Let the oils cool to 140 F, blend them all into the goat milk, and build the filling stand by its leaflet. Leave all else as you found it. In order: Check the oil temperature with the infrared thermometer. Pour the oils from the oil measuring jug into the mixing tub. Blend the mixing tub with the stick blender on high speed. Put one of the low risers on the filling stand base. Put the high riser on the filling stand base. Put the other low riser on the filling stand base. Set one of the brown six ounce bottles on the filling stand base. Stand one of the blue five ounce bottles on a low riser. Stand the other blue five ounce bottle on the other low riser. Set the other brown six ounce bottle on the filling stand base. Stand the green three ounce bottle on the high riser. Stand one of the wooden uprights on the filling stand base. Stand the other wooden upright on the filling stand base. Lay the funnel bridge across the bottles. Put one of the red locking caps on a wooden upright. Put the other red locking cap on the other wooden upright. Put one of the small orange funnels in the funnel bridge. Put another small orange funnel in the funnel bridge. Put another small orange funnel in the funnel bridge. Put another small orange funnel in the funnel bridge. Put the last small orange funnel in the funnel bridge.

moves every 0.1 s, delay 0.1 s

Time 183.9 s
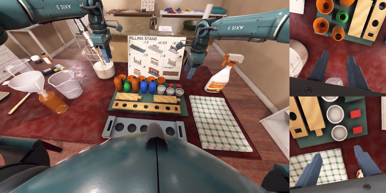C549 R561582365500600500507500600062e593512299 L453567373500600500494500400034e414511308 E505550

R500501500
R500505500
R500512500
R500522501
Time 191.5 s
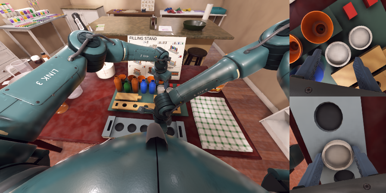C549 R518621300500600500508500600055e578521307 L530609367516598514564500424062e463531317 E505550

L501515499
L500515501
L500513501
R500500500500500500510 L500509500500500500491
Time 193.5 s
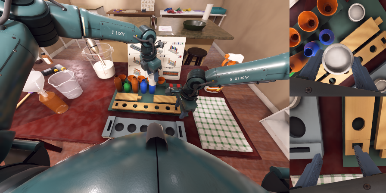C549 R550611323499600499487500599061e608520293 L511586355518598512552500415054e439512315 E505550

R519502552501486499500 L458517460499514501500e455496488
R508502556500485500500 L463519455500515501500e460498487
R495502556500486500500 L473519451500516500500e468500488
R485502554501487500500 L482521448499517500500e477502491
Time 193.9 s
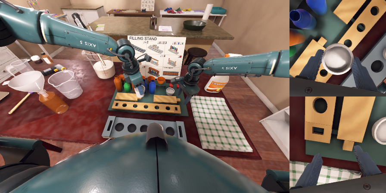C549 R557612346499600499467501594061e606526295 L494593337520598508533501406054e419510310 E505550

R479502547501488500500 L494520447499518501500
R478502538501490500500 L505520446500517500500
R481501527501493500500 L515519449500516500500
R486501517501496500500 L521518454499514500500
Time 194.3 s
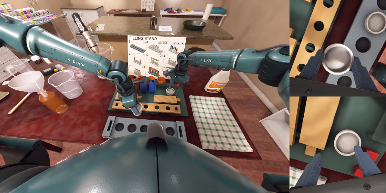C549 R548613365499600499452500588061e589533305 L493602314521598502508501400054e414511308 E505550

R493500508 L521517464499511500500
L517516473500508500500e528505510
L511512484500504500500
L505507493500502500500
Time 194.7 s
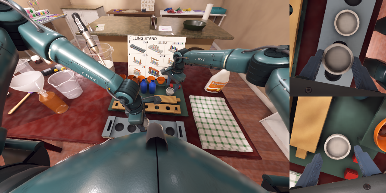C549 R546612368499600500450500587061e584535307 L501609300521598499492500400054e426514313 E505550

L501504499
hold
hold
L500499500
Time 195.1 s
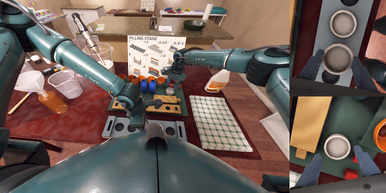C549 R546612368499600500450499587061e584534307 L502610299521598498491500400054e429515314 E505550

hold
hold
L500501500
L500503501
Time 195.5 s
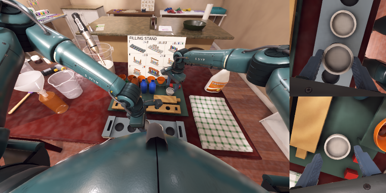C549 R546612368499600500450499587061e584534307 L502610299521598498491500400054e429515314 E505550

L499505501
L499506500
L500506500
L500506500
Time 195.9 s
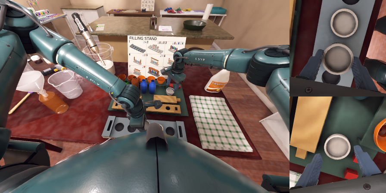C549 R546612368499600500450499587061e584534307 L501612299521598498491500400054e429516315 E505550

L500506500
L500505500
L500505500
hold
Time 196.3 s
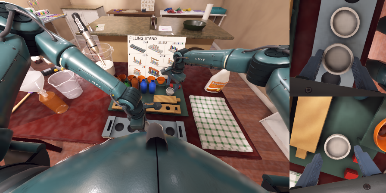C549 R546612368499600500450499587061e584534307 L501615299521598498492500400054e429518315 E505550

L500501500
hold
hold
R500504500
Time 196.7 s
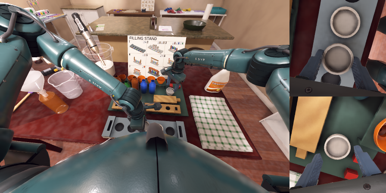C549 R546612368499600500450499587061e584534307 L501615299521598498492500400054e430519315 E505550

R499509500
R499514499500499499500
R499517499
R499515499
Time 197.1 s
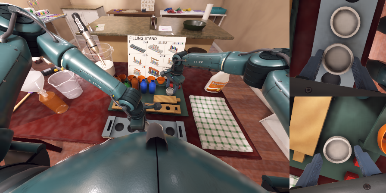C549 R545617368500600500450500586061e583536308 L501615299521598498491500400054e430519315 E505550

R499510500500500500491 L500500500500500500510
R500505500
hold
hold
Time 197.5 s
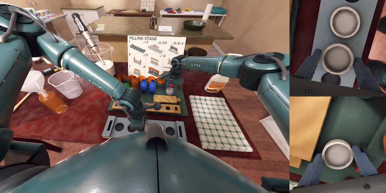C549 R545620368500600500450500586055e582539308 L501615299521598498491500400064e430519316 E505550

R500501500499500500496 L500500500
R500497499 L500495500
R500491497 L499489501
R500482492501502500500 L494483504
